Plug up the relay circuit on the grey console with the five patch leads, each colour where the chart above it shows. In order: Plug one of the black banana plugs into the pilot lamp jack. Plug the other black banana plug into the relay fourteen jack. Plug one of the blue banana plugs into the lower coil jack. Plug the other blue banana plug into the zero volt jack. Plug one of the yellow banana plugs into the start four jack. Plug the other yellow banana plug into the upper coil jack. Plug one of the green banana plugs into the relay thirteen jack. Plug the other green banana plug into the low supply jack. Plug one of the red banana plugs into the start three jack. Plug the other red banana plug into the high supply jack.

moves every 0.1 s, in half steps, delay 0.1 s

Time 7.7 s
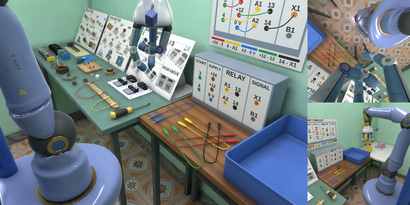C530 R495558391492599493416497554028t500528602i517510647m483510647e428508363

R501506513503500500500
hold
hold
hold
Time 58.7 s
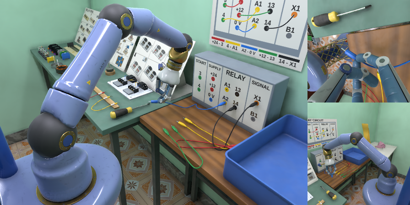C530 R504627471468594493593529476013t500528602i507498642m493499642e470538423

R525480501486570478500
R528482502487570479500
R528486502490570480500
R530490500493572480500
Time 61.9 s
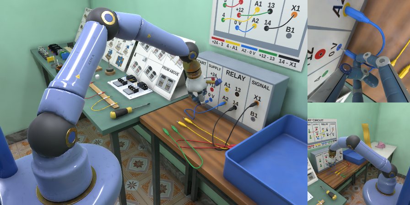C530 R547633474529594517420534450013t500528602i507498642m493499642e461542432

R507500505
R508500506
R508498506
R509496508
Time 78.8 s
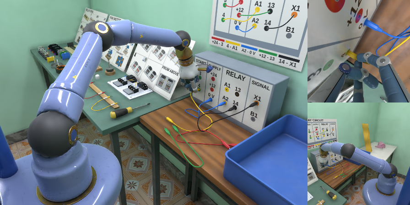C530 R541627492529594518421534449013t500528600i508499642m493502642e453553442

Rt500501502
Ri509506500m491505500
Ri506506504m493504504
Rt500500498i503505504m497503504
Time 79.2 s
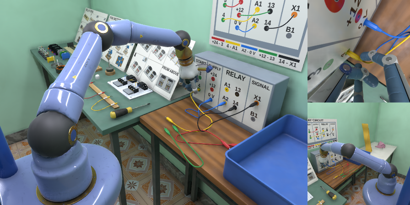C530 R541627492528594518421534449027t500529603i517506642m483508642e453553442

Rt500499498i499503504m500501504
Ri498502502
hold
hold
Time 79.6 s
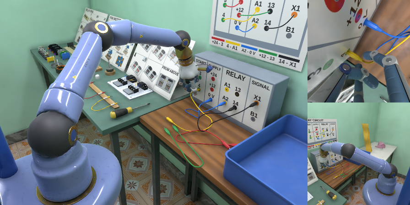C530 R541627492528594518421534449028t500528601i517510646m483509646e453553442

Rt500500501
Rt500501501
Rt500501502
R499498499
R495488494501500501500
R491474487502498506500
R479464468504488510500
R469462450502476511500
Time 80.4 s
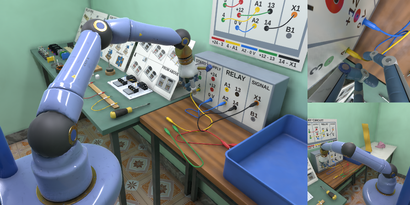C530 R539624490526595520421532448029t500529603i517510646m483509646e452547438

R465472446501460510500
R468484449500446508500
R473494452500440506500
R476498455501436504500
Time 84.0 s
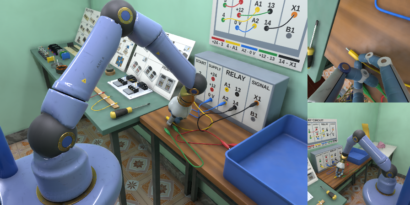C530 R514645459472586543546551428015t500529603i508503643m491503643e474536417

Ri492501497
R500500500
hold
hold
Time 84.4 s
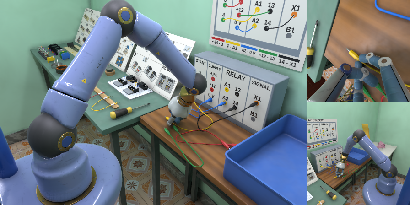C530 R514645459472586543546551428016t500529603i509504644m491504644e474535417

hold
Rt500499499i489495495m511495495
Ri484492489m516492489
hold
Rt500500501i486495490m515496490
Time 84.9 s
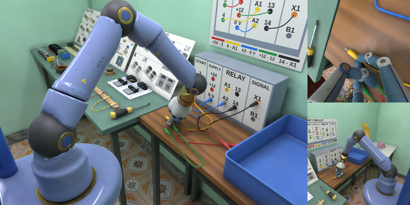C530 R514645459472586543546551428013t500528602i507500642m492499642e474535417

Ri485498491m515499491
hold
Rt500500498
hold
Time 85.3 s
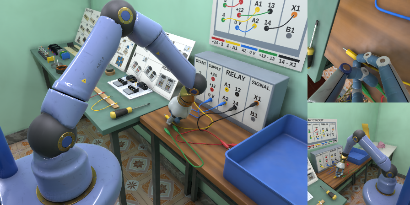C530 R514645459472586543546551428013t500528601i507499642m492499642e474535417

hold
R500488500
R500472500500500497500
R504446499498504494500
R509426498493508495500
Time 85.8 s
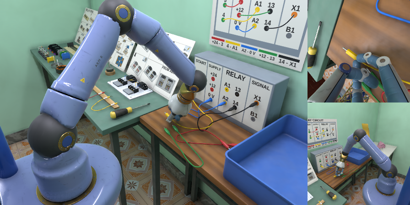C530 R514639459474587543546550427013t500528600i507499642m492499642e471532415

R516418497489522497500
R526418496486536499500
R530428495483546502500
R534442493483554502500
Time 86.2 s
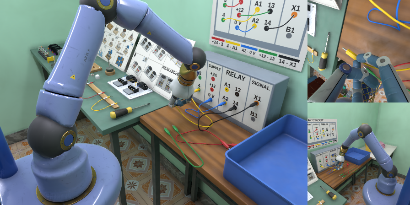C530 R519622458485591540527542414012t500528601i507499642m492499642e462524411

R537454494484560503500
R539460495487562503500e474496510
R539466495489564502500e475500514
R540472497491566502500e478502517
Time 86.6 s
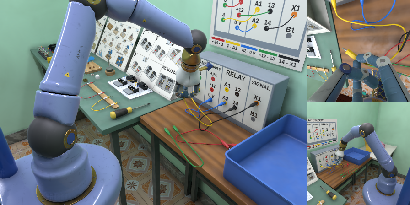C530 R528614456499594534484534407013t500528600i507499642m492499642e457523412

R543478494494566500500e483506517
R546482494496566498500e485510522
R550486496499566499500
R552492499502564496500
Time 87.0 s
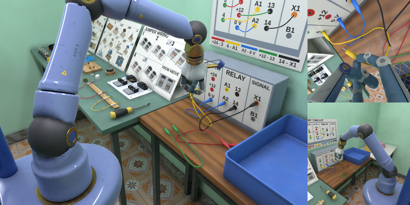C530 R538609455514595529442531425013t500528601i507499642m492499642e454525417

R561500502502558493500
R563506505503548492500
R564514512501530489500
R556520517498512489500
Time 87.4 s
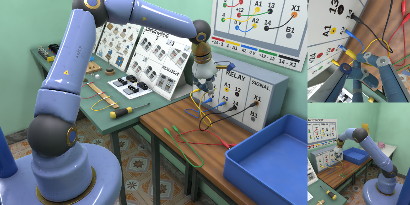C530 R551610456528593523422536449013t500528600i507499642m492499642e457532424

R537518518498502491500
R521514511500500494500
R508506506
R504502502500500497500
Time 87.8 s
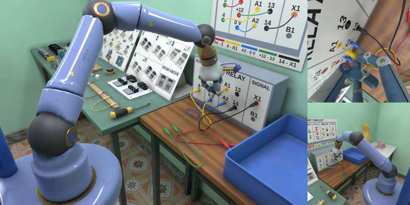C530 R557613458532592521423539450013t500528600i507499642m492499642e460536427

hold
R499500499
hold
R501498499499496501500
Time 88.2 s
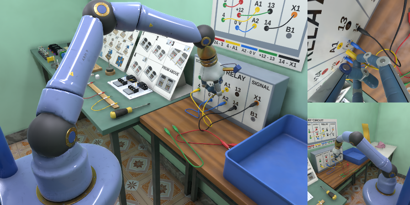C530 R557613458533592521423539450012t500528601i507499642m492499642e460536427

R506496500498494504500
R506498500498496504500
R504498502
R505498503499498501500
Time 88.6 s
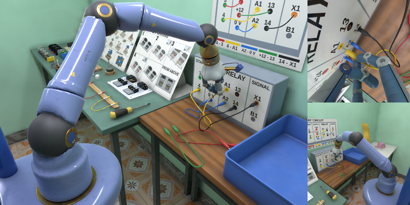C530 R558613459530593521424537447013t500528600i507499642m492499642e462537427

R507498505
R507500505
R507498505
R510496505
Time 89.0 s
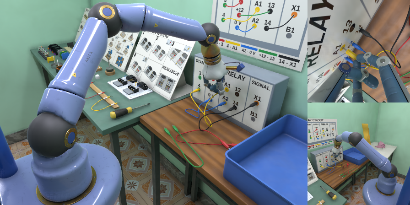C530 R559613459530593521424536446012t500528601i507499642m492499642e464538427

R511496506
R511496509
R511498509
hold
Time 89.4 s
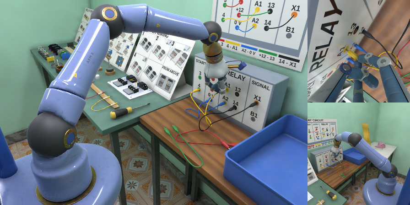C530 R561612461529593520424536446013t500528600i507502643m492502643e465540428

hold
hold
R508498506
R514498509
R516498512
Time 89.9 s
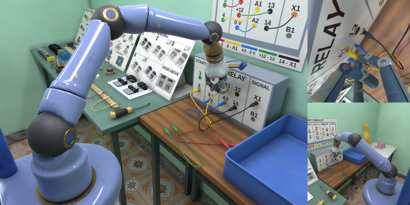C530 R562612461529593520424536446014t500528600i507504643m492504643e466541428

R518498514
R518498514t500500502
R516500512t500500499i485490489m515490489
R514500509
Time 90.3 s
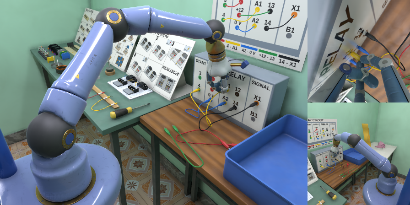C530 R564611463529594520424535446018t500528601i507508644m492509644e469543428

hold
hold
Rt500500501
R508500506
R501502501
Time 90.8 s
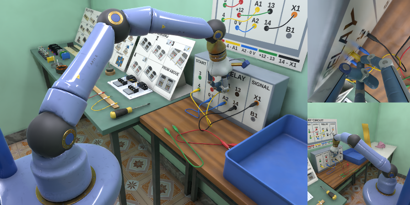C530 R564611463529594520424535446018t500528600i507509644m492509644e469543428

R493504495
R491504492
R492504494
R493502495
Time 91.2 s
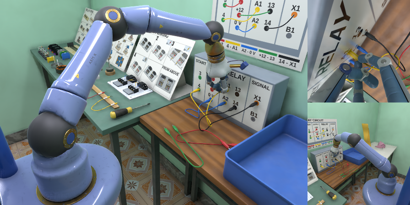C530 R563612462530593521424536446013t500528601i507501642m492502642e466541428

hold
R499498499
hold
Ri506504501m496503500
Ri508505499m492505499
Rt500500501
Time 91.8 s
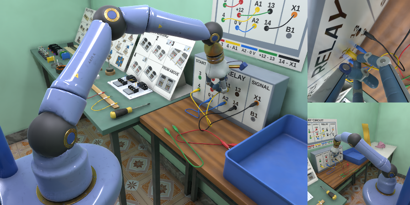C530 R562612461530593521424536446014t500528601i508501642m491501642e466540428

Rt500500502i510506501m491505500
Ri507506504m494505504
Ri503504505m498504505
Rt500500498i499503503m501502503
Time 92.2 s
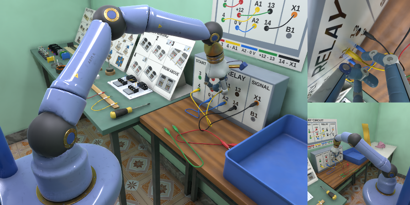C530 R562612461530593521424536446029t500528603i518508644m482507643e466540428

Ri498501502m502501503
hold
hold
R495488497501500501500
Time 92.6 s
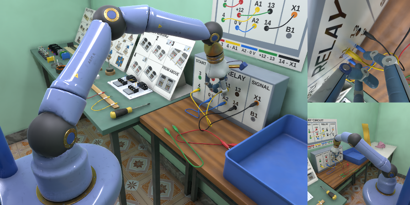C530 R562612461530593521424536446029t500528600i517509646m483509647e466540428

R485474489502498506500t500500501
R463466477502490509500
R445464466504478510500t500500502e474454464
R436474464502460509500
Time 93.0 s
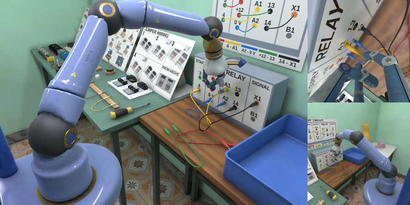C530 R555606457523594525427534441028t500528601i517509647m483509647e462533423

R440490465500448506500
R444502470500440503500
R446508470501438501500
R449514470503436500500
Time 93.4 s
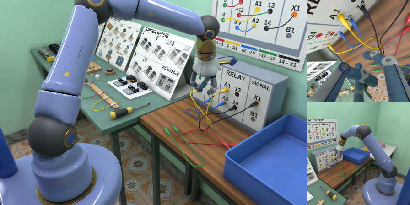C530 R542606451510594533456534417028t500528602i517509647m483509647e460525413

R451522472507436499500
R452528473509438498500
R453534475510440496500
R456542475513442497500
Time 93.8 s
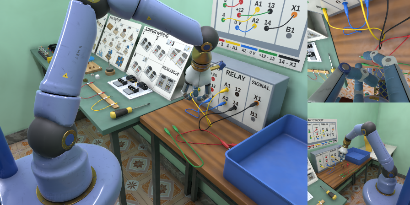C530 R531612445496592539498539408028t500528603i517509647m483509647e461521405

R459552475514444495500
R462568475516450497500e531512502
R466580480514460498500
R477582486510476502500
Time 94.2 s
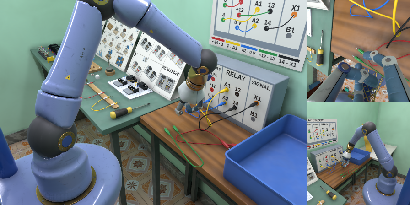C530 R522626441484588545532548418028t500528603i517509647m483509647e467523405

R486574491507488505500
R493554495
R497536497501498501500
R499516499
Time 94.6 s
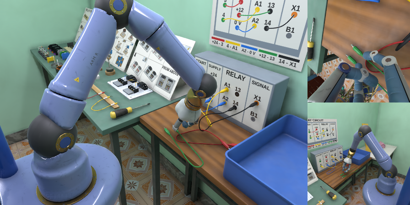C530 R520638440479586547535551422028t500528602i517509647m483509647e475528408

hold
hold
hold
R496508504500510500500
R491518511500518500500
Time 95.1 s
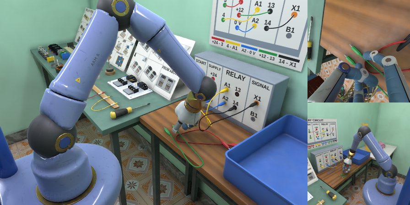C530 R520639440479586547535551421028t500528603i517509647m483509647e475529408

R491522514
R492522512500504500500
R497520508
R498516504
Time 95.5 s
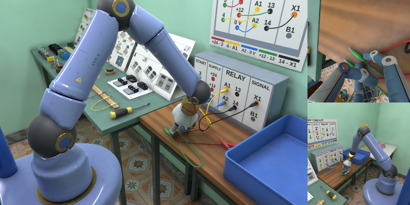C530 R519643443483586548529551419028t500528602i517509647m483509647e475530410

hold
R499506501i500502501m500503500
Ri500504502m499506501
Ri500507503m499508501
Ri490499501m510500501
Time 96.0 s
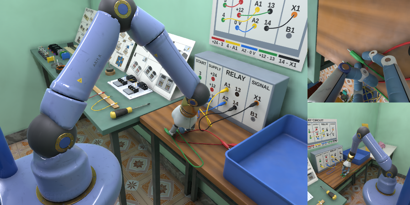C530 R519644443483586548529551419026t500528603i516507646m484508646e475530410

Ri482493491m517494492
hold
Ri490497493m507498495
Ri491500495m506501497
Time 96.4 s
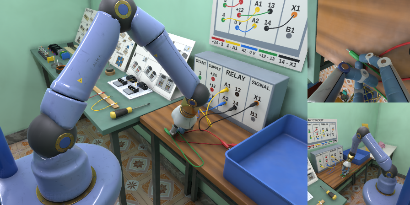C530 R518645443483586548529551419015t500528603i508502643m491504644e476531410

hold
Ri491500496
hold
hold
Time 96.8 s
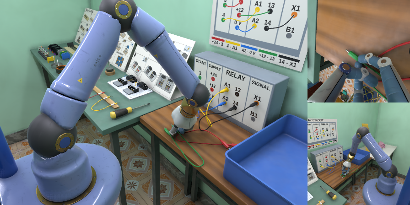C530 R518645443483586548529551419015t500528603i506503642m490505644e476531410

hold
Rt500500498i485492490m515492491
Ri485492489m516492490
Rt500500499
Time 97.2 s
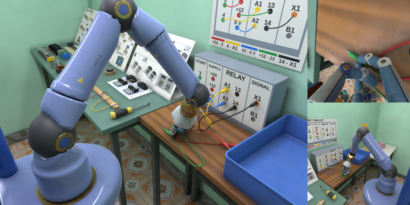C530 R518645443483586548529551419014t500528602i506501642m490503644e476531410

Ri485498491m515498492
Rt500500501m513499493
Rt500500501
hold
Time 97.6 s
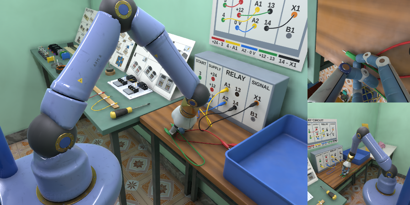C530 R518645443483586548529551419014t500528601i506498641m491500643e476531410

hold
hold
hold
R500488500
R501472501499500499500
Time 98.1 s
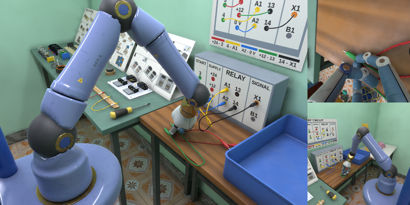C530 R518645443483586548529551419014t500528602i506498641m490501643e475530410

R504446499497502497500
R508422500496506496500
R515406502493514498500e446460476
R525402501489526499500e447466480
